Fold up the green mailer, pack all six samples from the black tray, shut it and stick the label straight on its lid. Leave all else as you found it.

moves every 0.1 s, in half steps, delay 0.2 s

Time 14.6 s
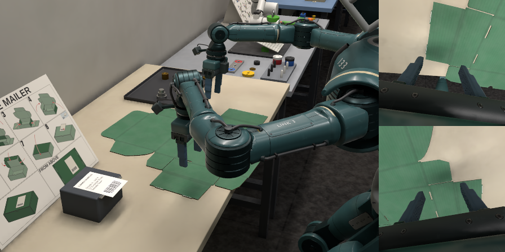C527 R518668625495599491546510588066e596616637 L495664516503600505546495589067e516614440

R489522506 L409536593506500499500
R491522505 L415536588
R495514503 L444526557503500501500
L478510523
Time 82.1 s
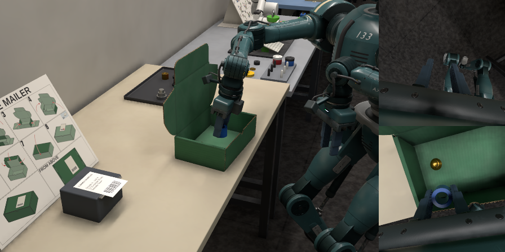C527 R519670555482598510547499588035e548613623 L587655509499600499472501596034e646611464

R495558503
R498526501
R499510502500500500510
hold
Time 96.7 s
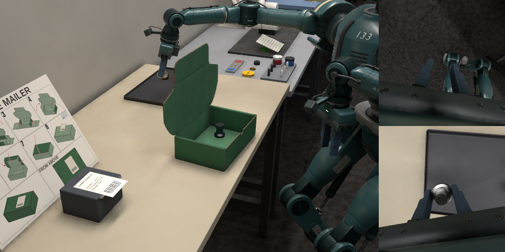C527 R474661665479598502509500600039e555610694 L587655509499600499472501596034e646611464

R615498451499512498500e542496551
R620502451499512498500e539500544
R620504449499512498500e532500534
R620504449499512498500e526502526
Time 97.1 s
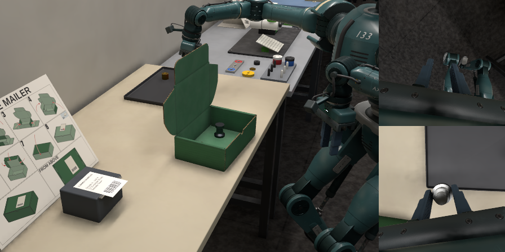C527 R494659657479598504516500599039e562609703 L587655509499600499472501596034e647611464

R618504450499510498500e518502518
R617504448499510496500e510496509
R615504445499512496500e497496497
R603504429499514498500
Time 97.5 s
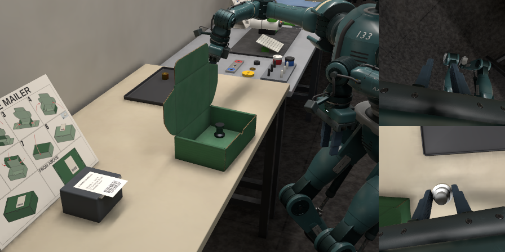C527 R518659647479598505524500597039e568609709 L587655509499600499472501596034e647611464

R584502409499514498500
R552502390501512496500
R521502379501512498500
R498502375498512499500e429494376
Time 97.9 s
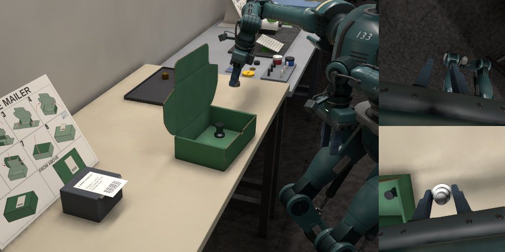C527 R538659631480598507533500594039e562608704 L587655509499600499472501596034e646611464

R487500376498512499500e443488376
R483500375498510499500
R483506377498510499500
R486536396498508499500
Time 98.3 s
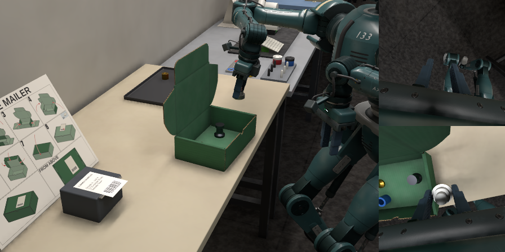C527 R536660601481598509542499591039e545607672 L587655509499600499472501596034e646611464

R488576426498506499500
R490604462
R495614488e502554486
R498594499499500502500e503540497
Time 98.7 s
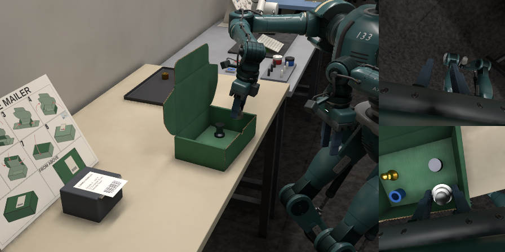C527 R534670585482598510546499589039e543611656 L587655509499600499472501596034e646611464

R499562502
R500530500
R500512500500500500510
hold
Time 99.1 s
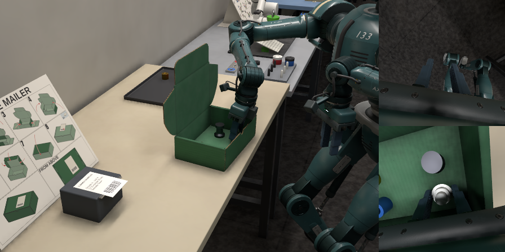C527 R534687585481598510546500589039e543620654 L587655509499600499472501596034e646611464

hold
hold
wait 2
R499444502
R501390504
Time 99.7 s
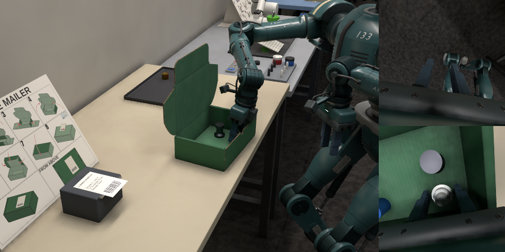C527 R534688585481598510546500589049e543621653 L587655509499600499472501596034e647611464

R503366518e495432524
R508384540500500500508e503436542
R511426578501498502500
R516466614503498503513
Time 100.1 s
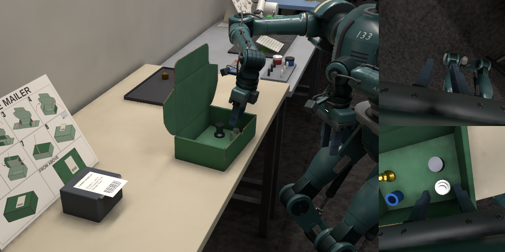C527 R534667587481598510546500589049e543609659 L587655509499600499472501596034e647611464

R517492632503500503500
R518500636503500503506
R514502635503500503500e561502629
R506502635503500505500e577502625
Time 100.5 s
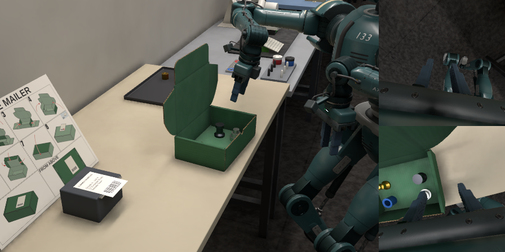C527 R537659607479597510546501589062e547607677 L587655509499600499472501596034e646611464

R487504635503498505500e590504617
R468506630505498504500e594508603
R446504624503500503500
R433506620503500505503
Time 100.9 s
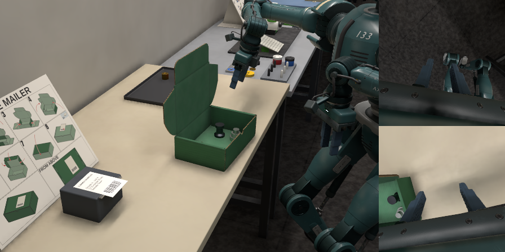C527 R538660635476596511545501589068e562608703 L588655509499600499472501596034e647611464

R427504612503500505500
R423506611505500505500
R421504611505498505500
R421504611503498505500
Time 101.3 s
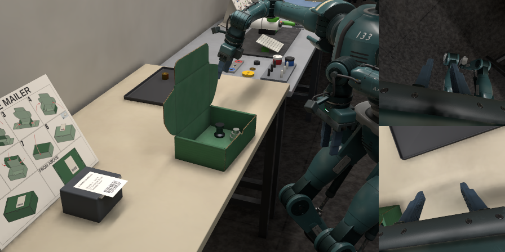C527 R525661661474596513544500590071e579610718 L587655509499600499472501596034e647611464

R421504611502500507500
R421506611502500507500
R421506611503500505500
R421504611503500505500
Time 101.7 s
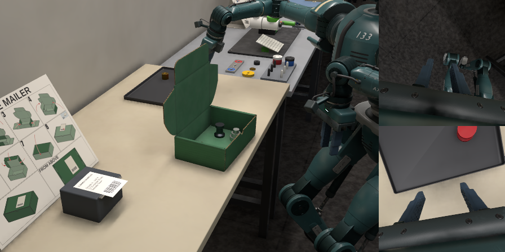C527 R509662684471595514544500590071e586611721 L587655509499600499472501596034e647611464

R419504610504498507500e474496489
R426504602e467496484
R452502566503500505500e475498487
R482502520e489502495
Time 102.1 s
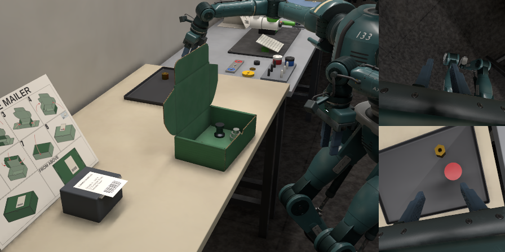C527 R493663708468593515543500590071e583611720 L587655509499600499472501596034e647611464

Re496500501
hold
hold
hold
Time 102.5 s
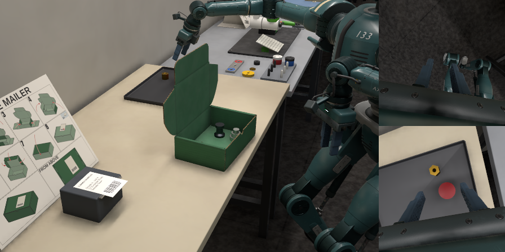C527 R487664716466593516543500590071e580611718 L588655509499600499472501596034e647611464

hold
R501540502
R504580507
R506596510
